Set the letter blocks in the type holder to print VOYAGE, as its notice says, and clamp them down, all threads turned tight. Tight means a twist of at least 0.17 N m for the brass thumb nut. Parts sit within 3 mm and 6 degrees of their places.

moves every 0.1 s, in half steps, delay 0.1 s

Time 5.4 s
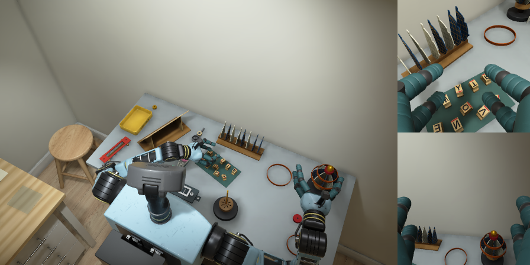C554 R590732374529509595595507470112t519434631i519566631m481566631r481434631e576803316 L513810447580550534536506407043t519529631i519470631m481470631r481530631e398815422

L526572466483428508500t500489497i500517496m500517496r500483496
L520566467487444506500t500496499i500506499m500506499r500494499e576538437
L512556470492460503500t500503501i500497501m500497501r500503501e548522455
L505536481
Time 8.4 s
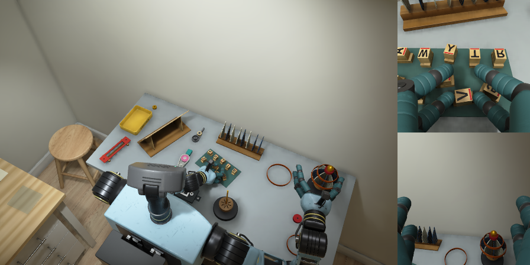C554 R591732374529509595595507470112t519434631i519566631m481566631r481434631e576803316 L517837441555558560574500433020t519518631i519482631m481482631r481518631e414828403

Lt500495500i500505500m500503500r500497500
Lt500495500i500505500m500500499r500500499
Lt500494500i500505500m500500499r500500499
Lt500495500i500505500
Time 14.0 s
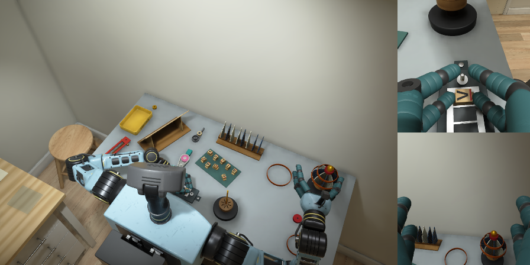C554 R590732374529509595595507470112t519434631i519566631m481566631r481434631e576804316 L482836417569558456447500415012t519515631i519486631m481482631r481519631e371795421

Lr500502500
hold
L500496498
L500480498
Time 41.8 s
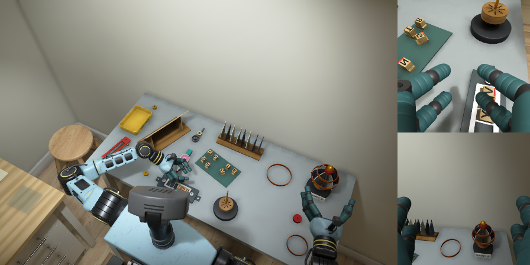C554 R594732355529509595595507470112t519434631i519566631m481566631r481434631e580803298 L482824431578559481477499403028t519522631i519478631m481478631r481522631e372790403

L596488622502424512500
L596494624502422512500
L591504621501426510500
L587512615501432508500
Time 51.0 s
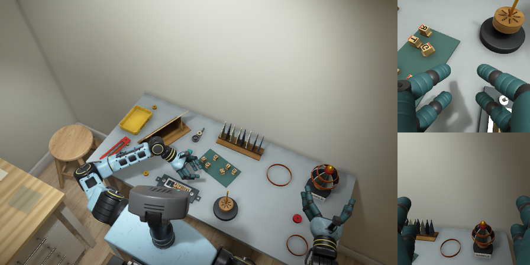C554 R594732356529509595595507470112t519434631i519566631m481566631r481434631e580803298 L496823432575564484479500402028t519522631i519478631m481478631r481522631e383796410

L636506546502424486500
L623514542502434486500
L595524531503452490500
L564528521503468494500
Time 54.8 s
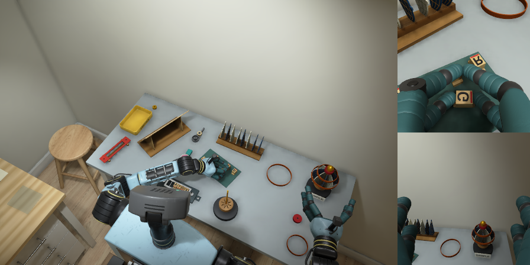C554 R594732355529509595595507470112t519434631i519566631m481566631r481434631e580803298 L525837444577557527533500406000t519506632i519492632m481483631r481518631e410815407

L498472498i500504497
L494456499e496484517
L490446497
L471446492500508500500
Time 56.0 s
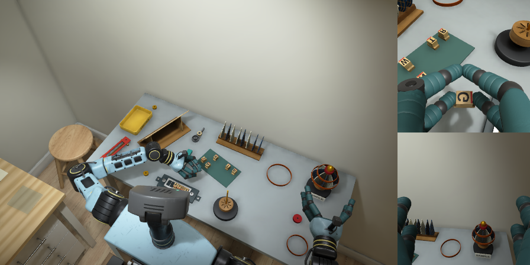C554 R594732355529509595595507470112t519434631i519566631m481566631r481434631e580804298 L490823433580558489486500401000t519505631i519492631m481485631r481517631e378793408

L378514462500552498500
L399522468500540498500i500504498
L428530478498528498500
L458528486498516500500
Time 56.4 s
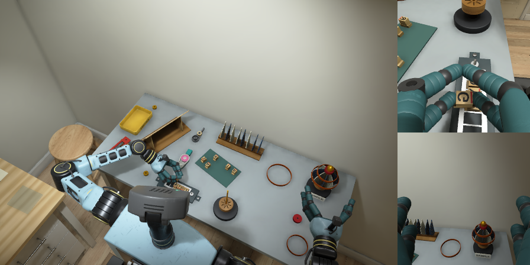C554 R594732355529509595595507470112t519434631i519566631m481566631r481434631e580804298 L470825426575557467459501409000t519505631i519492631m481485631r481517631e368781403

L479518493
hold
hold
hold
Li500503499
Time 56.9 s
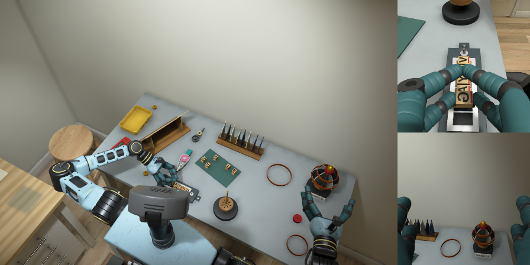C554 R594732356529509595595507470112t519434631i519566631m481566631r481434631e580803298 L466829425573557462454500411000t519505631i519492631m481485631r481517631e366779402

hold
Lt500498499
L500500498
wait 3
L500500500
L502502500
L502506500500502500500
L500508500
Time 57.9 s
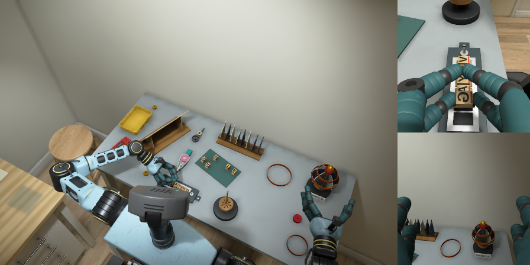C554 R594732356529509595595507470112t519434631i519566631m481566631r481434631e580803298 L467829425573557462454500411000t519505631i519491631m481485631r481517631e367780402

L498510500
L498510498
L500512498
L500512498
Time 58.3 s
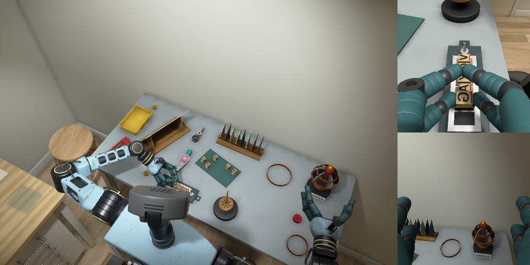C554 R594732356529509595595507470112t519434631i519566631m481566631r481434631e580803298 L467831425572557462453500412000t519505631i519491631m481485631r481517631e367782402

L500510498
L498510498
L498510498
L498512498
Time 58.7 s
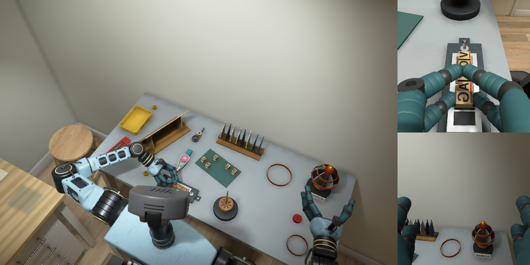C554 R594732356529509595595507470112t519434631i519566631m481566631r481434631e580803298 L467833425572557462453500412000t519505631i519491631m481485631r481517631e368783402

L500512498
L500510498
L500508498
hold
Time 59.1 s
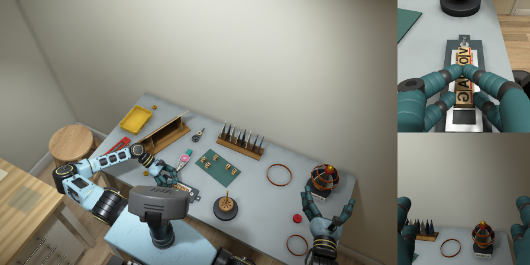C554 R594732356529509595595507470112t519434631i519566631m481566631r481434631e580803298 L467835425572557462453500412000t519505631i519491631m481485631r481517631e368784401

hold
hold
Lt500499499r500496499
Lt500505500i500497499m500501499r500498499
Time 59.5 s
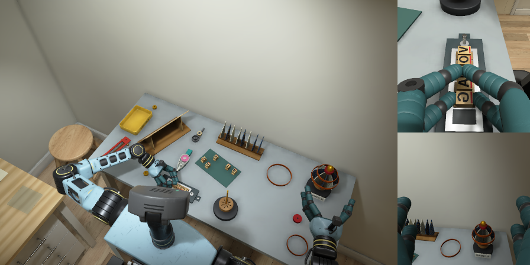C554 R594732356529509595595507470112t519434631i519566631m481566631r481434631e580803298 L467835425572557462453500412000t519505631i519491631m481485631r481517631e368785401

Lt500514500i500489500m500496500r500503500
Lt500517500i500486500m500494500r500505500
Lm500494500
hold
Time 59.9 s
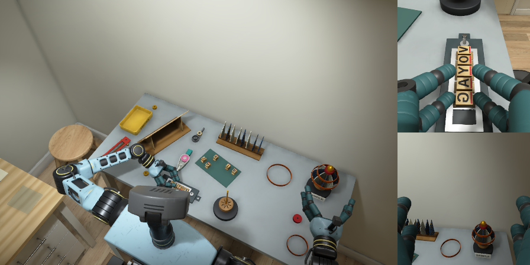C554 R594732356529509595595507470112t519434631i519566631m481566631r481434631e580803298 L467835425572557462453500412021t519519631i519481631m481481631r481520631e368785401

Lm500498500
hold
L500494498t500499500
L500478498
L502460500i500501500
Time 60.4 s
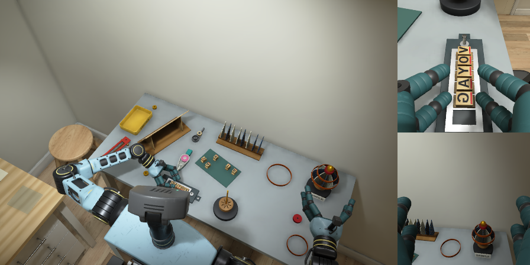C554 R594732356529509595595507470112t519434631i519566631m481566631r481434631e580803298 L467835425572557462453500412028t519522631i519477631m481478631r481522631e368785401

L509442507502502500500
L525436519502506502500
L552440539505514507500
L577452562508522513500
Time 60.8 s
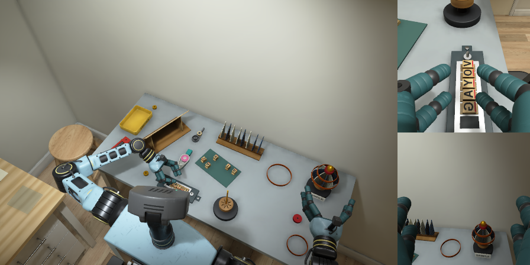C554 R594732355529509595595507470112t519434631i519566631m481566631r481434631e580803298 L469825427571558461452500413027t519522631i519478631m481478631r481522631e368783403

L596470578512530516500
L607484584515536520500
L609498586519538520500
L605508584519538520500
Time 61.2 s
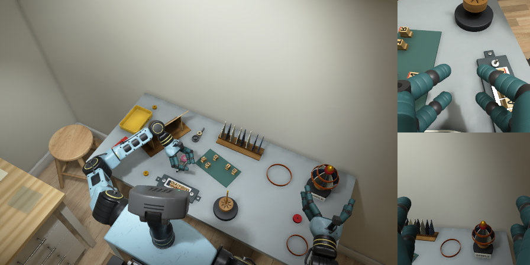C554 R594732356529509595595507470112t519434631i519566631m481566631r481434631e580803298 L485821441557567453436500423027t519522631i519478631m481478631r481522631e392795416

L592520580519532518500
L576528570518526514500
L552534551513518508500
L530534530511510505500
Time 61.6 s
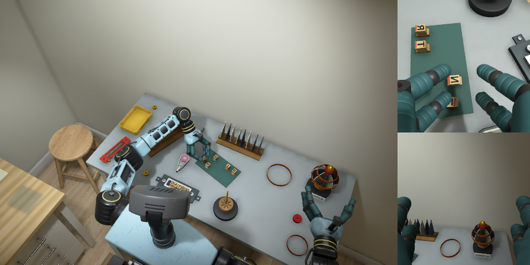C554 R594732355529509595595507470112t519434631i519566631m481566631r481434631e580803298 L501824455540576450422500437027t519522631i519478631m481478631r481522631e424789426

L510524515
L501514506504500501500
hold
hold
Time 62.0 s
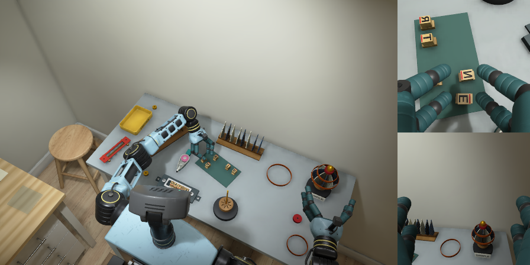C554 R594732355529509595595507470112t519434631i519566631m481566631r481434631e580803298 L504828458537579451420500440027t519522631i519478631m481478631r481522631e433786426

hold
L498518498
L496534499
L496548499
L496548499
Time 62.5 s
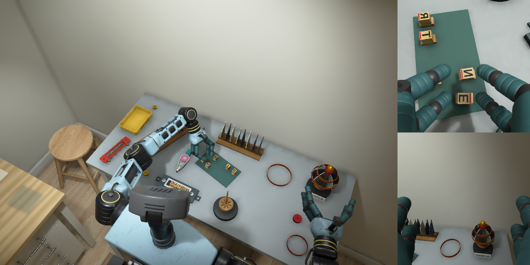C554 R594732355529509595595507470112t519434631i519566631m481566631r481434631e580803298 L504831458537579451420500440027t519522631i519478631m481478631r481522631e434787426

L496534499
hold
hold
hold
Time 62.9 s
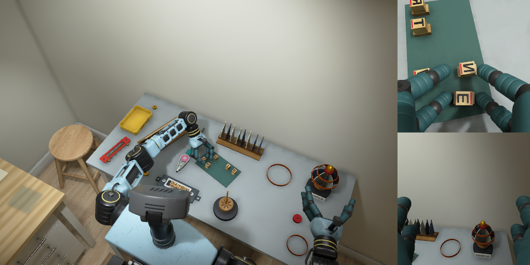C554 R594732355529509595595507470112t519434631i519566631m481566631r481434631e580803298 L504838458537579451420500440027t519522631i519478631m481478631r481522631e435788425

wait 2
Lt500496500i500504500m500504500r500496500
hold
Lt500496500m500504500r500496500
Lt500496500i500504500m500504500r500496500
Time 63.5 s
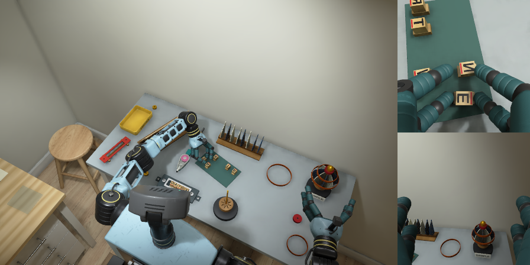C554 R594732355529509595595507470112t519434631i519566631m481566631r481434631e580803298 L504838458537579451420500440021t519518631i519481631m481481631r481519631e435788425

Lt500496500m500504500r500496500
Lt500496500i500504500m500504500r500496500
Lt500496500i500504500m500499500r500501500
Lt500496501i500504501m500499500r500501500
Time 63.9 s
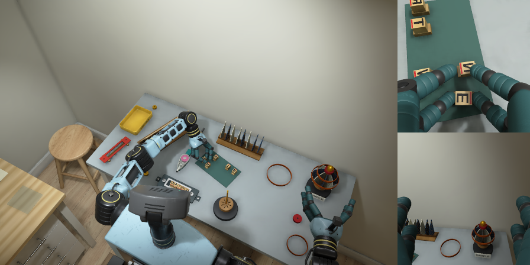C554 R594732355529509595595507470112t519434631i519566631m481566631r481434631e580803298 L504837458537579451420500440012t519514631i519485631m481483631r481517631e435788425

Lt500496501i500504501
Lt500495500i500504500
Lt500494500i500505500
Lt500495500i500506500
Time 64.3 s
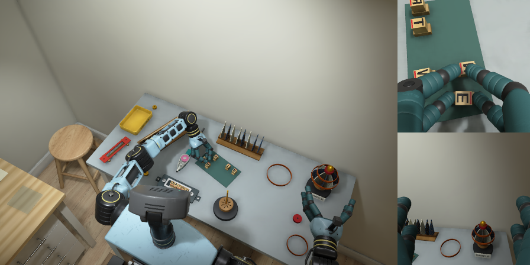C554 R594732355529509595595507470112t519434631i519566631m481566631r481434631e580803298 L504838458537579451420500440002t519508631i519490631m481482631r481518631e435788425

Lt500497500i500505500
Lt500496498i500505498m500506498r500494498
L498490498t500495498i500506497m500508498r500492498
L498472498m500507498r500493498
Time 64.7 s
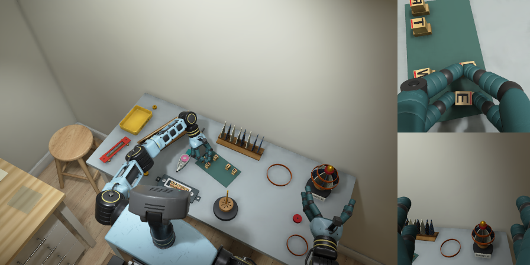C554 R594732355529509595595507470112t519434631i519566631m481566631r481434631e580803298 L504837458537579451420500440000t519505631i519492632m481483631r481517631e435788425

L495454497
L489444493500498500500
L473446480500494500500e438504507
L446454459500486498500e393522501
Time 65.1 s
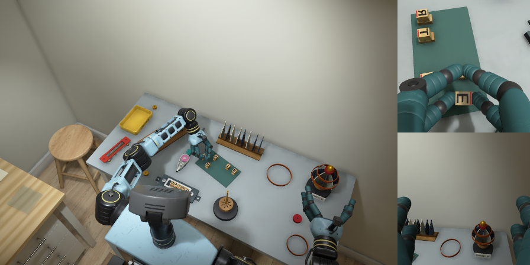C554 R594732355529509595595507470112t519434631i519566631m481566631r481434631e580803298 L503830458538579452421500439000t519505631i519492631m481484631r481516631e433787426

L419466437500478498500t500497498i500505497e351534486
L396476420498470498500
L385486411498464500500i500505498
L380494406496460501500
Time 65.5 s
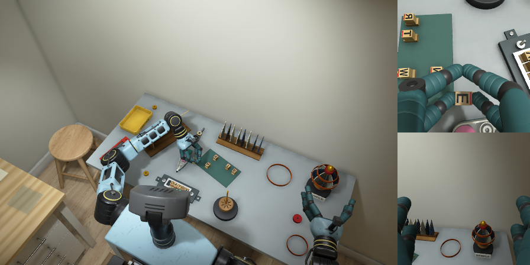C554 R594732356529509595595507470112t519434631i519566631m481566631r481434631e580804298 L489824447545579459431502428000t519505631i519492631m481484631r481516631e409792424

L384504407496462501500i500504498
L391514412496466499500t500498499
L411524427498476500500
L436532446498484500500
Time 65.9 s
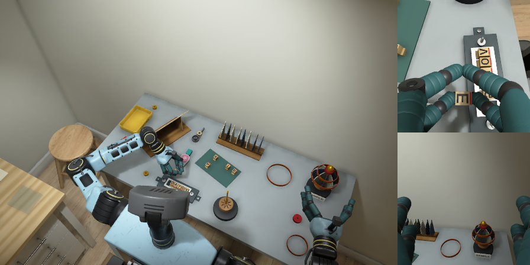C554 R594732355529509595595507470112t519434631i519566631m481566631r481434631e580804298 L470825432553579470449501414000t519505631i519492631m481484631r481516631e378787411

L463528469
L482518484
L493506495
hold
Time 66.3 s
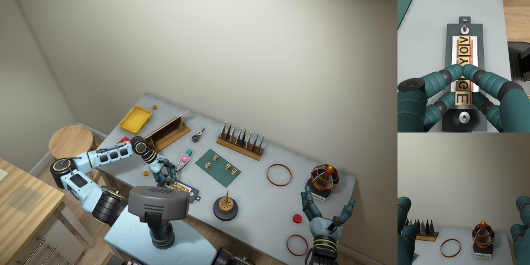C554 R594732356529509595595507470112t519434631i519566631m481566631r481434631e580804298 L464829427555579472453501412000t519505631i519492631m481484631r481516631e368778404

hold
hold
L498500498
L498502498500498500500
L498506498t500498499
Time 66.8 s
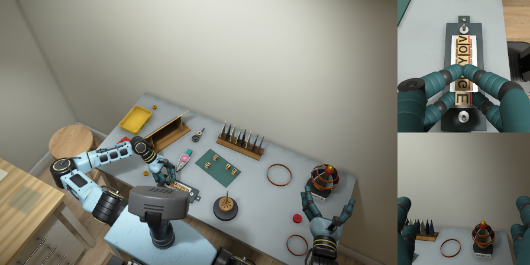C554 R594732355529509595595507470112t519434631i519566631m481566631r481434631e580803298 L464829427555579472453501412000t519505631i519492631m481484631r481516631e368777404

L500508498
L500510498
L500510498
L498510498
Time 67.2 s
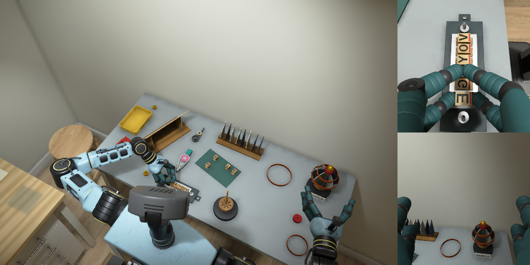C554 R594732355529509595595507470112t519434631i519566631m481566631r481434631e580803298 L463831427555579472454500411000t519505631i519492631m481484631r481516631e368778404

L498510498
L498510498t500498499i500503499
L500512498
L500512498
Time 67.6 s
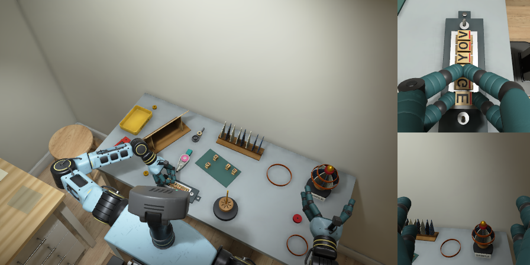C554 R594732356529509595595507470112t519434631i519566631m481566631r481434631e580803298 L463833427555579472454501411000t519505631i519492631m481484631r481516631e368778404

L500510498
L498510500i500503498
L498510500
L500508498
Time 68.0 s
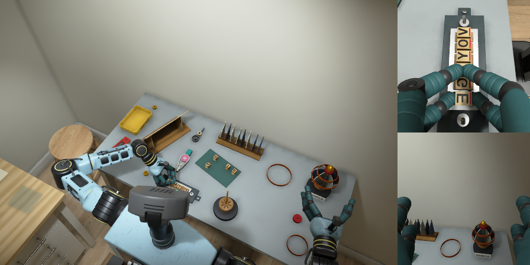C554 R594732356529509595595507470112t519434631i519566631m481566631r481434631e580803298 L463835427555579472454500411000t519505631i519492631m481484631r481516631e368779404

L500504498
hold
hold
Lt500499499i500503499r500495499
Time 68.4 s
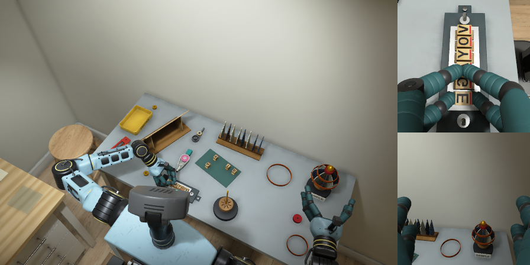C554 R594732355529509595595507470112t519434631i519566631m481566631r481434631e580803298 L463836427555579472454500411000t519505631i519492630m481484631r481516631e368780404

Lt500507501i500496501m500500499r500500499
Lt500521501i500482501m500490500r500510500
Lt500526501i500473501m500483500r500517500
Lt500523499m500484500r500516500
Lt500513499r500510500
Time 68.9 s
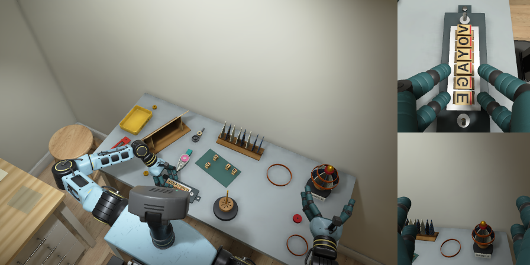C554 R594732356529509595595507470112t519434631i519566631m481566631r481434631e580803298 L463836427555579472454500411037t519527632i519474632m481473631r481527631e368780404

Lt500505499m500495500
Lt500501500
L498496498i500500499
L498480498
L498456500500498500500t500499500i500501500
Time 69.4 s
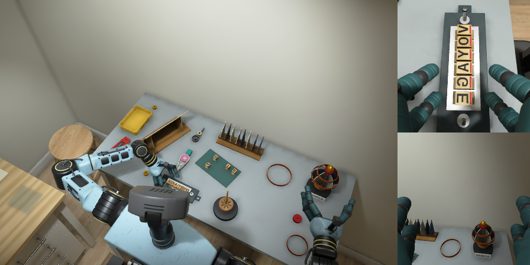C554 R594732356529509595595507470112t519434631i519566631m481566631r481434631e580803298 L463836427555579472454500411054t519535631i519465631m481466631r481533631e368780404

L497422505501494504500
L491394511503486508500
L479376523506472515500
L467370537507458519500
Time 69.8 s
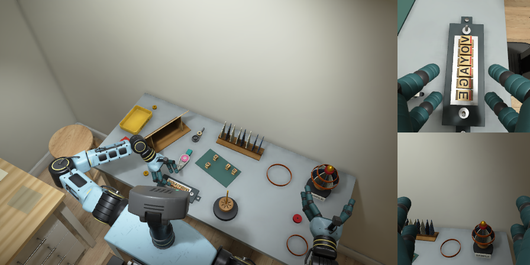C554 R594732356529509595595507470112t519434631i519566631m481566631r481434631e580803298 L463825428554580475457500410052t519534631i519466631m481466631r481534631e367774404

L449376554505444522500
L432386566503434520500
L415402574500426514500e475412451
L402418580499424508500e475408437
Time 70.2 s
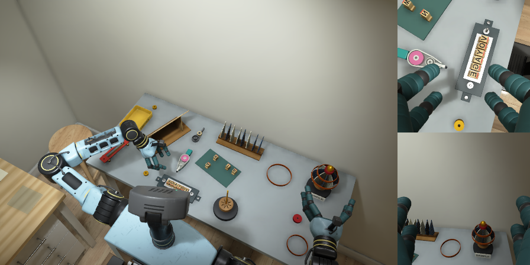C554 R594732355529509595595507470112t519434631i519566631m481566631r481434631e580804298 L455803437549587493486500401052t519534631i519466631m481466631r481534631e363761400

L390438582502424500500e477408420
L382456581503428492500
L376474580506432485500
L372490578511438480500
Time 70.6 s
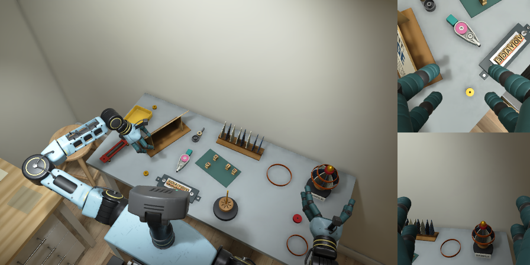C554 R594732355529509595595507470112t519434631i519566631m481566631r481434631e580804298 L437791452546588515531500405052t519534631i519466631m481466631r481534631e359746388

L371512574517444477500
L370534568521450475500
L377560559524458472500
L386584552525466474500
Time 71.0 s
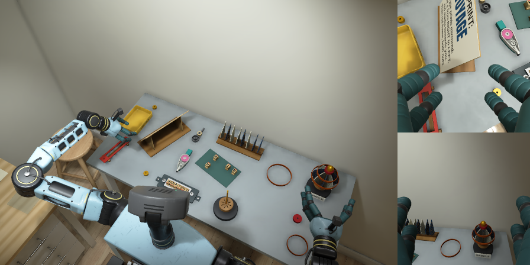C554 R594732356529509595595507470112t519434631i519566631m481566631r481434631e580804298 L415791466548579538562499422052t519534631i519466631m481466631r481534631e357741375

L403606542525474478500
L420624533524480483500
L444632522518486487500
L463630511513492492500e492582515
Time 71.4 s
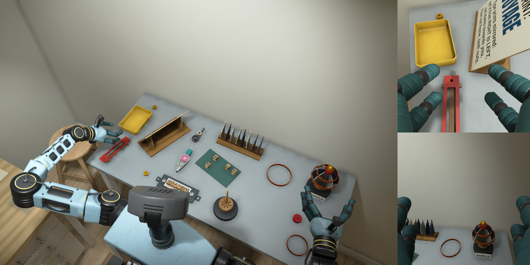C554 R593732355529509595595507470112t519434631i519566631m481566631r481434631e580803298 L396807475551564557575499434052t519534631i519466631m481466631r481534631e354750372

Re502500498 L482608504e496574513
Re500500498 L494582501e499558510
L502546498
hold
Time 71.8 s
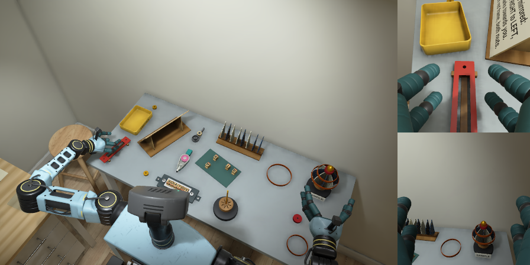C554 R593732356529509595595507470112t519434631i519566631m481566631r481434631e580803297 L391827477552558563578499437052t519534631i519466631m481466631r481534631e353763374

hold
L500500498500500500500
L500498500
hold
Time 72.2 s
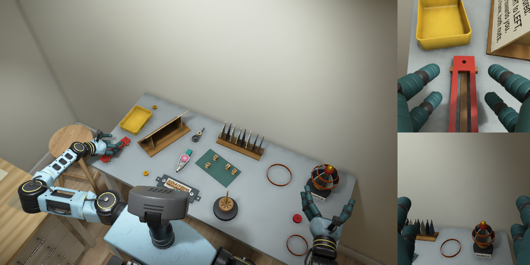C554 R594732356529509595595507470112t519434631i519566631m481566631r481434631e580803297 L391830477551559563578500437052t519534631i519466631m481466631r481534631e353765374

L502500498
L499514496
L499530496
L499542496
